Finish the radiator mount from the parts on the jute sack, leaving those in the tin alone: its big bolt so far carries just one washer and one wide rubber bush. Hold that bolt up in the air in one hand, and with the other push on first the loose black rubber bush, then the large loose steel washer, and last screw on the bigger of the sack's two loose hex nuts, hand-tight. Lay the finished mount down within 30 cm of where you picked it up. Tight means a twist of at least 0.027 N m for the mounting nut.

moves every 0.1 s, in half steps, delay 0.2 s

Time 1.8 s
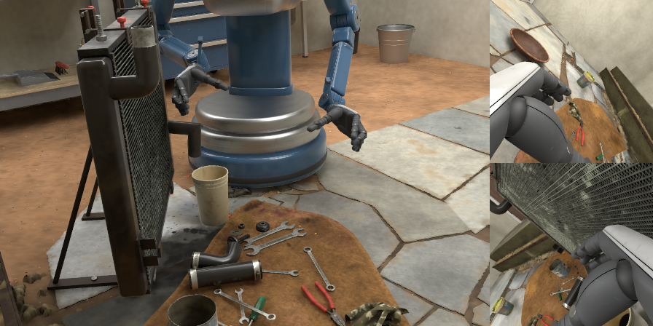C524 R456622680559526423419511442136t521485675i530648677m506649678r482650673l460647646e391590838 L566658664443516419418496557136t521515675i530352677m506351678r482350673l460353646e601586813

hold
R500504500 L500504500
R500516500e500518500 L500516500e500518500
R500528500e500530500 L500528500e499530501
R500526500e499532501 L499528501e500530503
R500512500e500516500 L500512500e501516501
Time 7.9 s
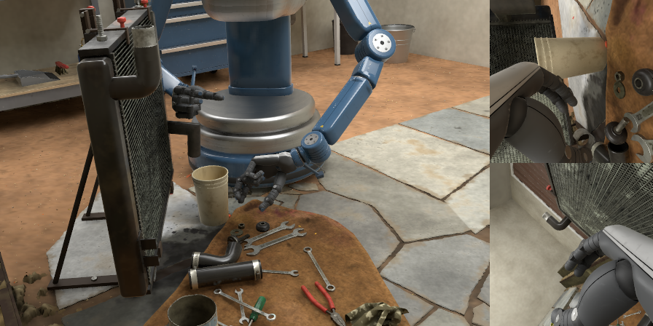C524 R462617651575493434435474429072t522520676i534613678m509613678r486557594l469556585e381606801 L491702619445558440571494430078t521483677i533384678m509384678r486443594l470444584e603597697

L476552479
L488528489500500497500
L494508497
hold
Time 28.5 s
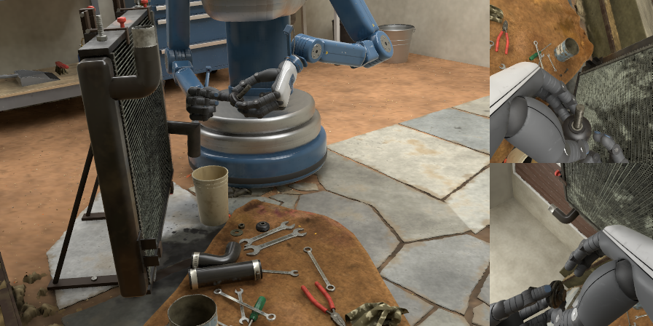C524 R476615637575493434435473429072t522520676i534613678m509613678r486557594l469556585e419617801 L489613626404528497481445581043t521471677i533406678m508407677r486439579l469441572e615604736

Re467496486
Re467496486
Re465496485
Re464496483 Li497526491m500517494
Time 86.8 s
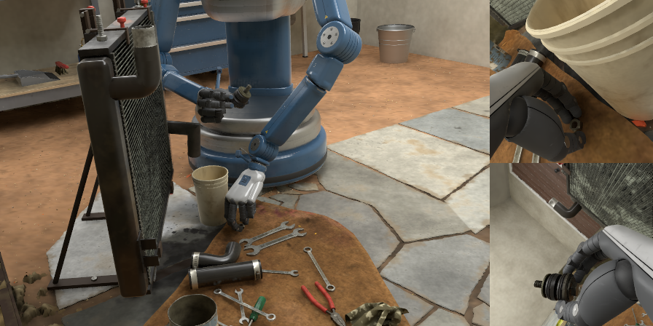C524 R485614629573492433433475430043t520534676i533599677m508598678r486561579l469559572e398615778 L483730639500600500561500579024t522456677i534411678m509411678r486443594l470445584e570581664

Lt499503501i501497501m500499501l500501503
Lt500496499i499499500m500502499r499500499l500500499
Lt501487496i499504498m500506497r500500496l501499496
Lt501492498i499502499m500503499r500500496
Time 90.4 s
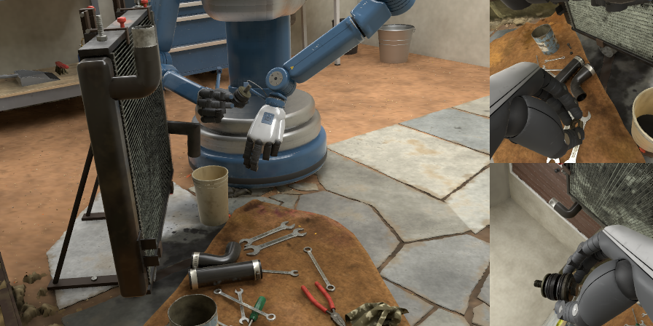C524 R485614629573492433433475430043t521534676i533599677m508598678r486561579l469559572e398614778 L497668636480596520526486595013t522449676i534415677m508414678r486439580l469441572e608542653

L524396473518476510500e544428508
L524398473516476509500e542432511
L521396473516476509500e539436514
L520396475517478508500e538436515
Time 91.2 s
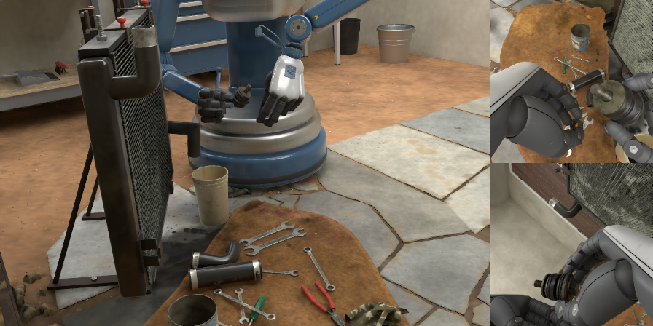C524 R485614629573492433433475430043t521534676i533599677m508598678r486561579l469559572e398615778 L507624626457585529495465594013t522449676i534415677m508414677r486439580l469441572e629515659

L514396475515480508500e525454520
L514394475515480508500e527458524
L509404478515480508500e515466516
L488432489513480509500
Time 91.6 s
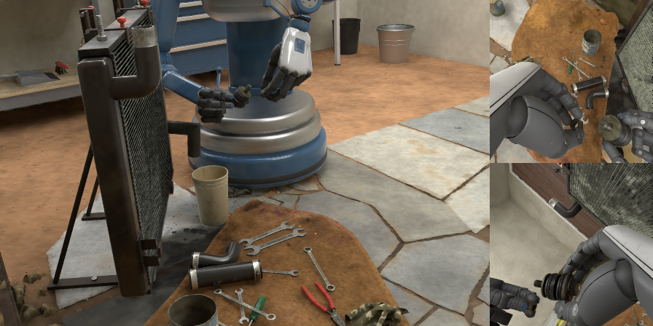C524 R485614629573492433433475430043t521534676i533599677m508598678r486561579l469559572e398615778 L509602620446579530483455588013t522449676i534415677m508414677r486439580l469441572e636504664

Rt504540487 L469466502510484507500
L461504511506492503500
L467526513
L482518508501500501500
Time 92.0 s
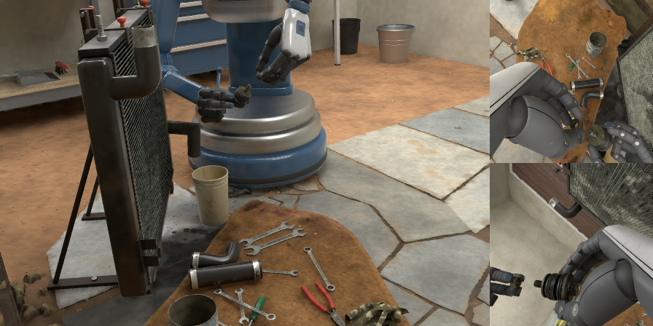C524 R485614629573492433433475430043t521534676i533599677m508598678r486561579l469559572e398616778 L506590619438574528474447581013t522449676i534415677m508414677r486439580l469441572e638500666

L496502504
hold
hold
hold
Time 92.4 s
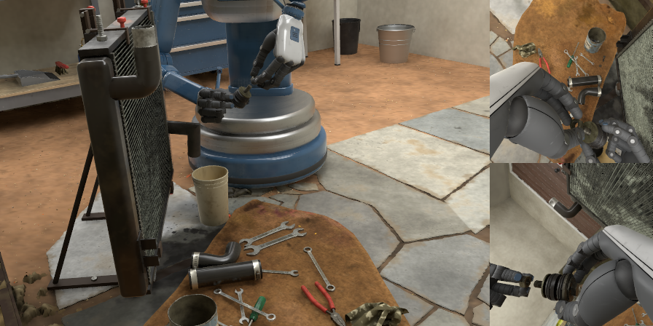C524 R485614629573492433433475430043t520534676i533599677m508598678r486561579l469559572e398616778 L503594620438573529474446580013t522449676i534415677m508414677r486439580l469441572e634501663

hold
hold
L497498500
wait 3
L495502506
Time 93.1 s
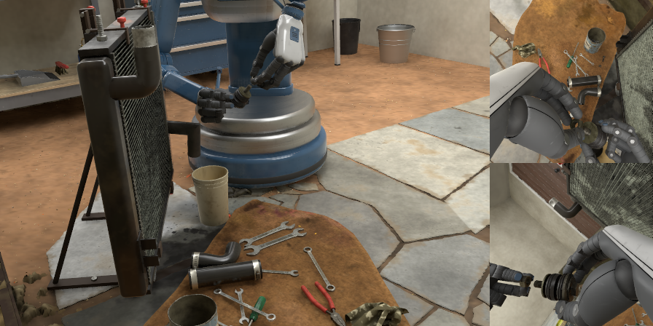C524 R485614629573492433433475430043t520534676i533599677m508598678r486561579l469559572e398616778 L503594620438573529474446580013t522449676i534415677m508414677r486439580l469441572e634501662

L490508508501502499500
L488512508
L489512506503502500500
L492508506
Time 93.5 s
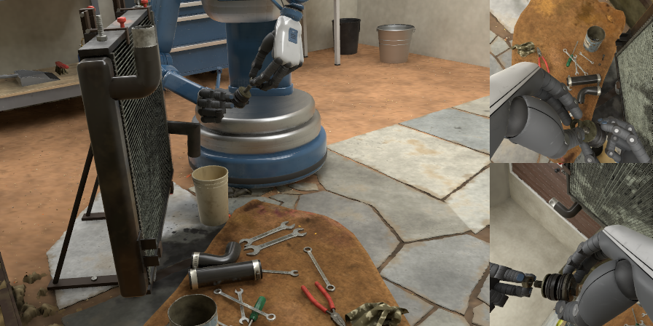C524 R485614629573492433433475430043t520534676i533599677m508598678r486561579l469559572e398616778 L501595621439573530475446580013t522449676i534415677m508414677r486439580l469441572e633502662

L497502503500500500500
hold
hold
L500498500501502501500
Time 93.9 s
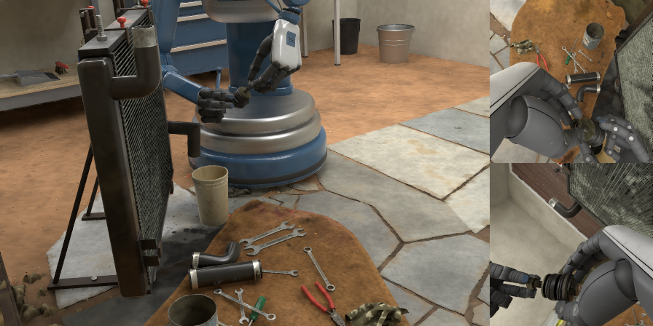C524 R485614629573492433433475430043t520534676i533599677m508598678r486561579l469559572e398616778 L500597621439573531475445580013t522449676i534415677m508414677r486439580l469441572e632503660

L499498499503502500500t499485495
L499498499503502500500
hold
hold
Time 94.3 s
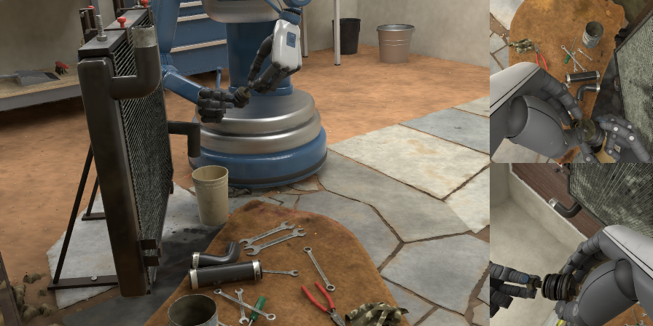C524 R485614629573492433433475430043t520534676i533599677m508598678r486561579l469559572e398616778 L500597621439572533476444579013t522449676i534415677m508414678r486439580l469441572e632503660

Rt506540487m500482493
hold
hold
L500498503
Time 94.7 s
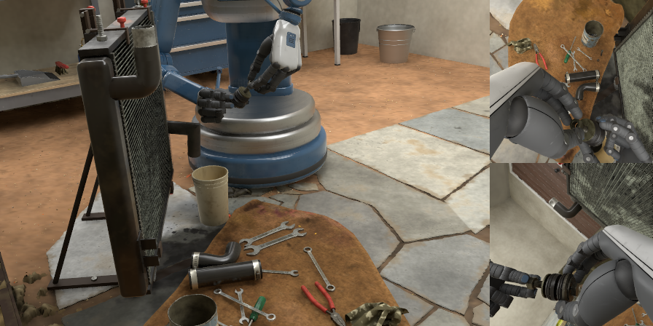C524 R485614629573492433433475430043t520534676i533599677m508598678r486561579l469559572e398616778 L500597621439572533477443579013t522449676i534415677m509414678r486439580l469441572e632503660

hold
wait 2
L497498503497498500500
L497498503496496499500
L496500504e497498494
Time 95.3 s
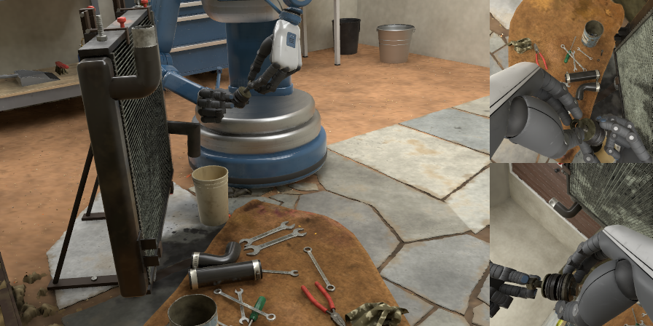C524 R485614629573492433433475430043t521534676i533599677m508598678r486561579l469559572e398616778 L500597621439572533476443579013t522449676i534415677m509414678r486439580l469441572e632503660

L496500504e494496495
L496502504
L496504504
hold
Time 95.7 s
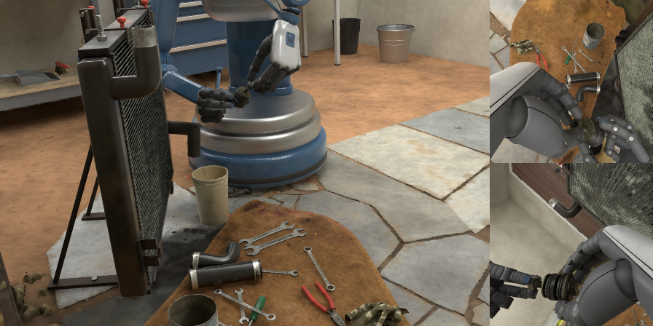C524 R485614629573492433433475430043t521534676i533599677m508598678r486561579l469559572e398614778 L500598622439573531475445580013t522449676i534415677m508414678r486439580l469441572e631502660

hold
hold
L499500501481522509500
L499500501463542517500
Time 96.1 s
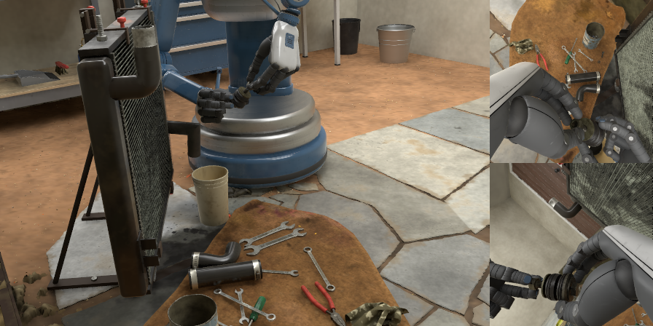C524 R485614629573492433433475430043t520534676i533599677m508598678r486561579l469559572e398614778 L499598622439573531475445580013t522449676i534415677m508414677r486439580l469441572e631503660

L500500503457550521500
L500498503457550521500e531514531
L500500503456550522500
L499500501459548522500
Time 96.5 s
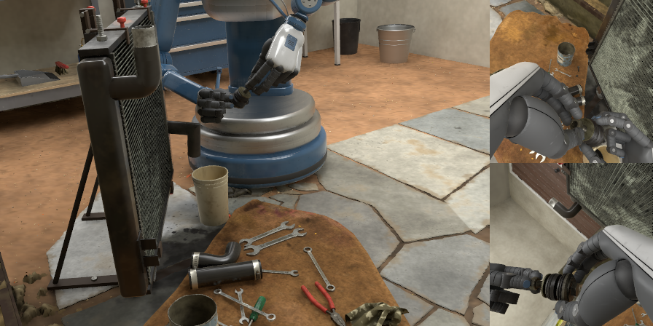C524 R485614629573492433433475430043t520534676i533599677m508598677r486561579l469559572e398614778 L499599622440574531506466594013t522449676i534415677m508414677r486439580l469441572e637506665

L501500501475530515500
hold
L499498501499500501500
hold
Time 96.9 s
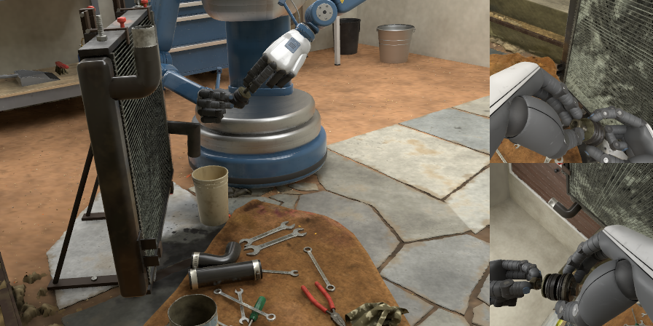C524 R485614629573492432433475430043t521534676i533599677m508598677r486561579l469559572e398614778 L500599622440574531536490593013t522449676i534415677m508414677r486439580l469441572e641506668

hold
L497500503489512506500
L497500503478526510500
L497500500474532511500
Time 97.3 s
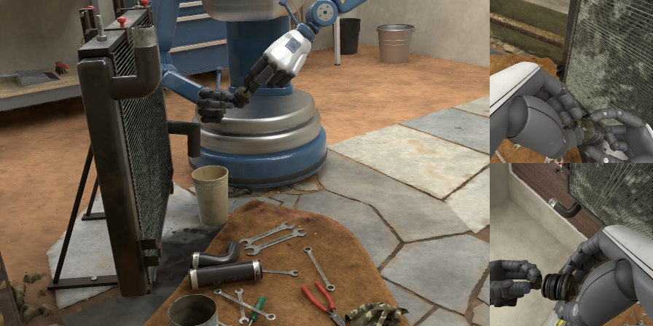C524 R485614629573492432433475430043t521534676i533599677m508598677r486561579l469559572e398614778 L500599622440574531536491593013t522449676i534415677m508414677r486439580l469441572e641506669

L497498497468536514500e452432457
L500498497463544517500e453458460
L501498501471536514500
L503494503
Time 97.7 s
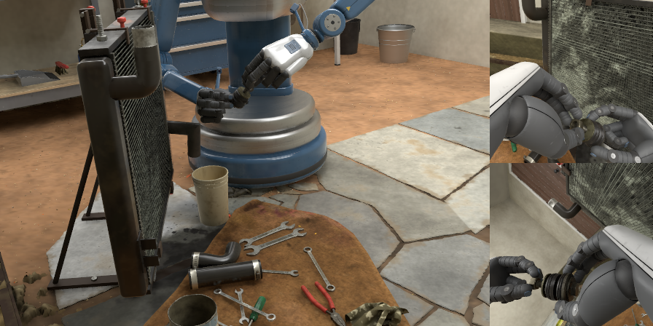C524 R485614629573492432433475430043t522534677i533599677m508598677r486561579l469559572e398615778 L499599621440574529561520577013t522449676i534415677m508414677r486439580l469441572e634496663

L501494501
L500494500
hold
hold
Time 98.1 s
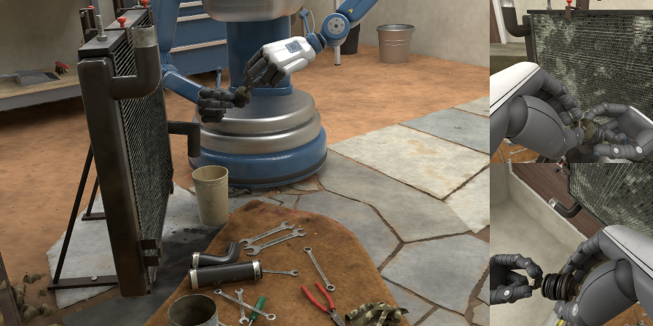C524 R485614629573492433433475430043t521534676i533599677m508598677r486561579l469559572e398615778 L500599622440574530566525571013t522449676i534415677m508414677r486439580l469441572e633495662

hold
Lt500486496
Lt500494498i499502499m500504498
Lt500501500i500499500m500499500
hold
Li500499500
Lt500500499i500499500m500499500
Lt500501500i500498500m500498500
Lt500507500i500494500m500494500r500501502l500501502
Lt500509501i500493501m500494500r500502506
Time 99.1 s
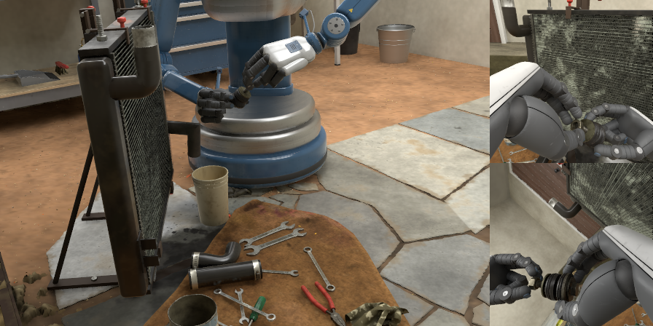C524 R485614629573492433433475430043t521534676i533599677m508598677r486561579l469559572e398615778 L500598621440574530566525571018t522452676i534414677m509412678r486439580l469441572e633495662

Li500495501r500502505l501503507
Lr500502509l501502504
Ll501503505
Lr500501506l501502504
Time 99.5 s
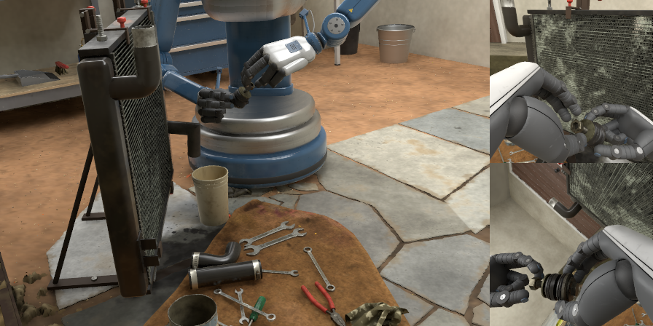C524 R485614629573492433433475430043t521534676i533599677m508598677r486561579l469559572e398615778 L500598621440574530566525571033t522461676i534407678m509406678r486442587l469444578e633495662

Li500499500
Lr500500503l501500503
Lt500501500i500499500m500499500
L499500501512492495500t500504500i500496500m500496500l500499502e497500497
L497502500528478487500t500508500i500493500m500492500
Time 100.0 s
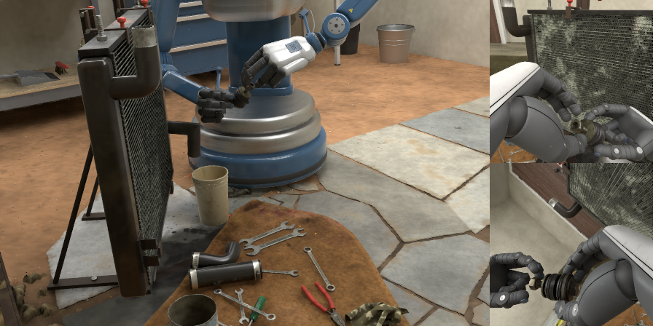C524 R485614629573492433433475430043t521534676i533599677m508598677r486561579l469559572e398615778 L500598621440574530566525571034t522461677i534406678m509406678r486443593l470446583e633495662

L494502497543466482500t500508500i500493500l500499501
L493504499553458477500t500505500
L496504499541466481500i500498500
L499500501521482489500e471468485
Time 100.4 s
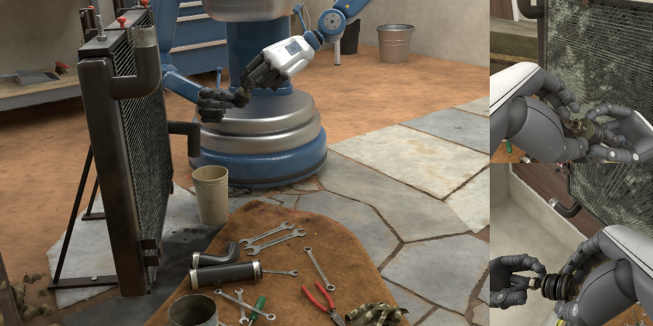C524 R485614629573492433433475430043t521534676i533599677m508598677r486561579l469559572e398615778 L499599621440571537552500585049t521469677i534399678m509398678r486443594l470445584e628487659

hold
L499498501
hold
hold
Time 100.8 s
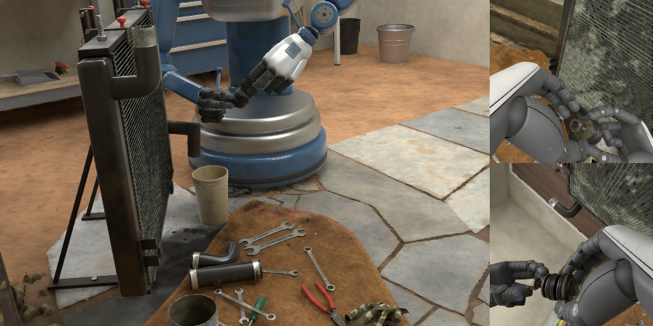C524 R485614629573492433433475430043t521534676i533599677m508598677r486561579l469559572e398615778 L499600621440569540541484590051t521470677i534398678m509398678r486443594l470445584e626483658

hold
hold
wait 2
L497500503508486497500
L496502502519470491500
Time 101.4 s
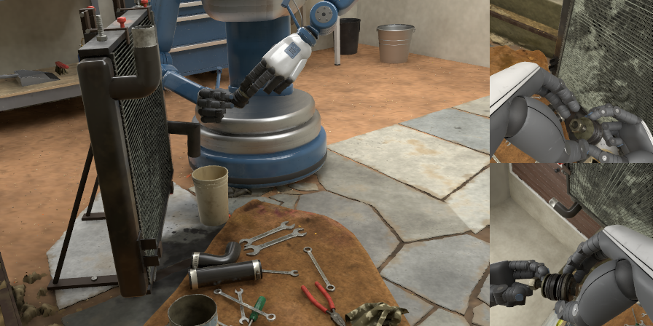C524 R485614629573492433433475430043t521534676i533599677m508598677r486561579l469559572e398615778 L499600621440570540541484590051t521470677i534398678m509398678r486443594l470445584e625483657

Rt504540487 L497504503530460484500e503516500
L496504502539460484500e484502488
L496504502540470485500e468480479
L496504499538478488500e462480476
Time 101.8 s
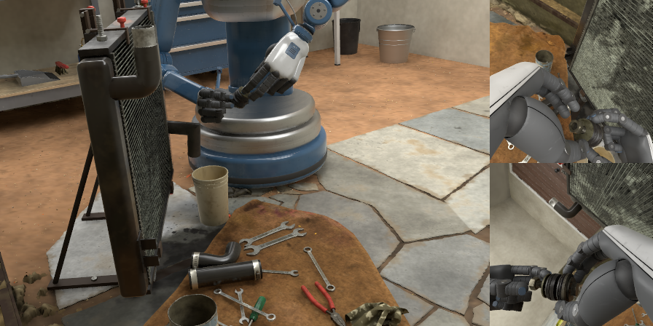C524 R485614629573492433433475430043t521534676i533599677m508598677r486561579l469559572e398615778 L499601621437568538518466592051t521470677i534398678m509398678r486443594l470445584e628486658

L494502497535482488500e474504482
L494502500535484488500e494536489
L496502502536484490500e500548492
L499502501525490493500
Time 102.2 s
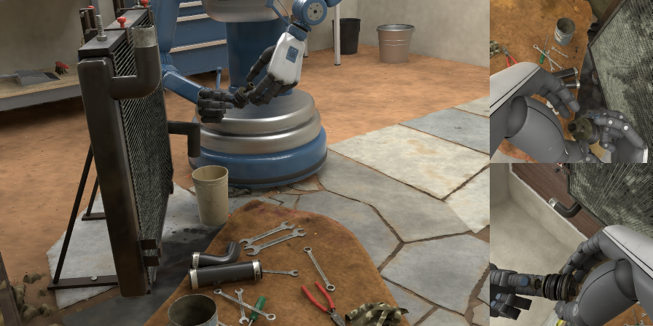C524 R485614629573492433433475430043t520534676i533599677m508598677r486561579l469559572e398615778 L498602621435561546497437578051t521470677i534398678m509398678r486443594l470445584e623487655

L497498500508496497500
hold
hold
L504506490e509530502
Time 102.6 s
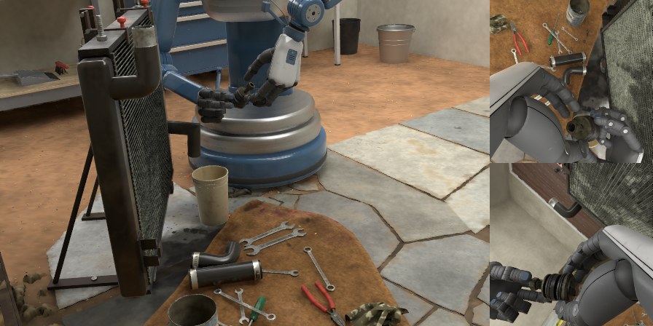C524 R485614629573492433433475430043t520534676i533599677m508598677r486561579l469559572e398615778 L497602621435557549491429570051t521470677i534398678m509398678r486443594l470445584e623490654

L509514481e514550505
L518520489e520554510
L520518499e520546513
L521520497
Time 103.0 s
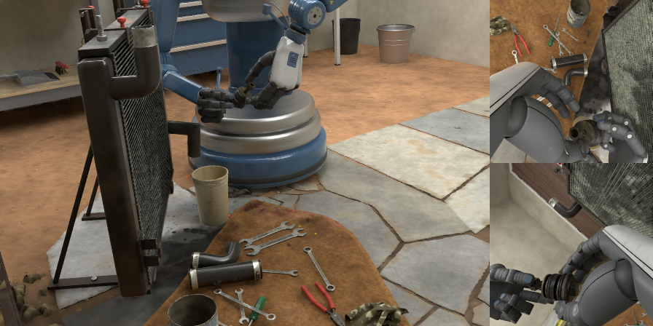C524 R485614629573492433433475430043t520534676i533599677m508598677r486561579l469559572e398615778 L499604618435558550491429570051t521470677i534398678m509398678r486443594l470445584e624495655

L516518488t500498500
L506514478t500497500
L497512473t501496500
L487502472t502495499
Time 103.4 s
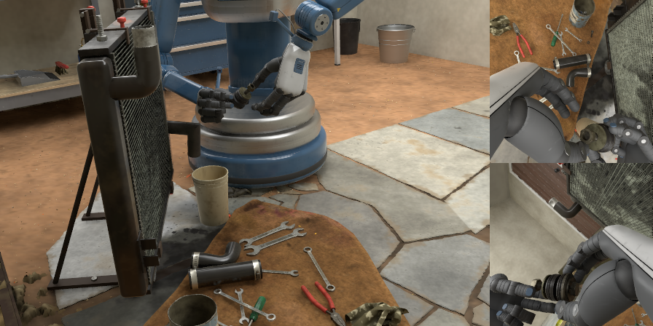C524 R485614628573492432433475430043t520534676i533599677m508598677r486561579l469559572e398616778 L503609617435557550491429570054t520473677i534398678m509398678r486443594l470445584e628502657

L482492475t503496499
L477484484t503499500
L476480494t503502501
L476476508
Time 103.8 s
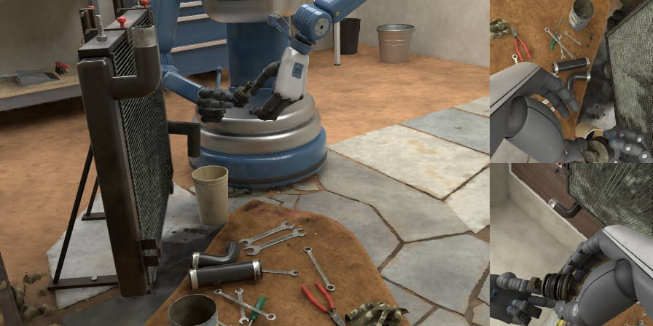C524 R485614629573492432433475430043t520534676i533599677m508598677r486561579l469559572e398616778 L500609610435557550491429570047t521466676i534398678m509398678r486443594l470445584e624503654

L481476518t501503501e490484493
L490480526t500504500
L499486528t499504500
Rt508540488i497477493m501482494 L510496531
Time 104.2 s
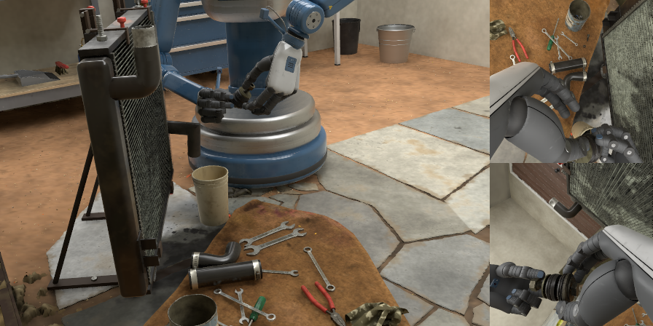C524 R485614629573492433433475430043t519534676i534599677m508598677r486561579l469559572e398615778 L496605613435558549491429570049t523468677i534398678m509398678r486443594l470445584e622501653

L517502526t498502500
L521510519
L523516510t498500500
L521520497t498499500
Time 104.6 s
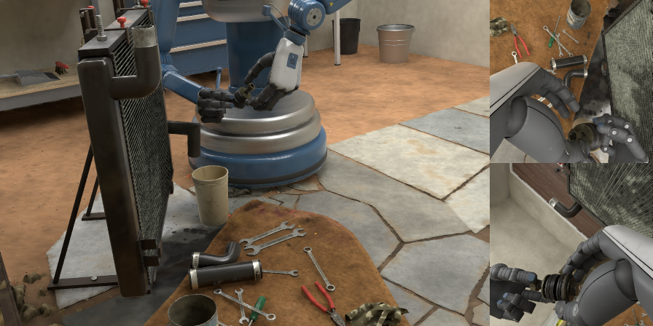C524 R485614629574492433433475430043t520534677i534599677m509598677r486561579l469559572e398615778 L498605618435558549491430570053t523472677i534398678m509398678r486443594l470445584e625500655

L515520486
L506514478t499497500
L499508472t501496500e482506487
L489500474e475500480
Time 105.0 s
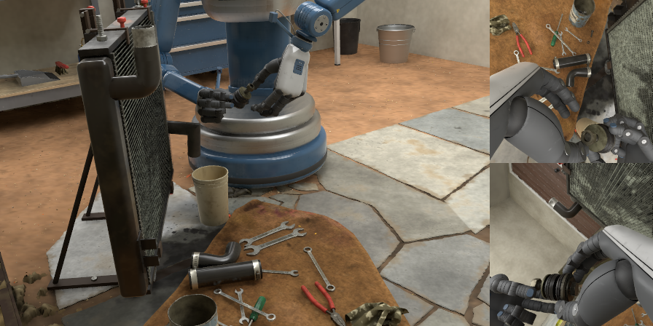C524 R485614628573492432433475430044t522533677i534599677m509598677r486561579l469559572e398615778 L502610616435557549491429570054t519473677i534398678m509398678r486443594l470445584e627503657

R500498503 L480494477t503497500
L477486484t504499500
L474478493
L478476507
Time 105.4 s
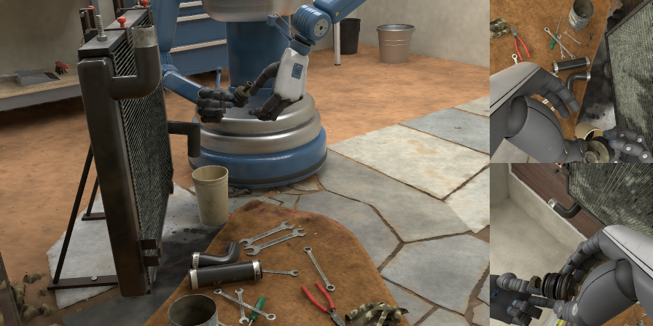C524 R485614629573491432433476430043t522533677i534599677m509598677r486561579l469559572e398615778 L500610611435557550491429570048t520467677i534398678m509398678r486443594l470445584e624503654

L482476516t501503500
L490482526
L499486531t499504500
L509494532
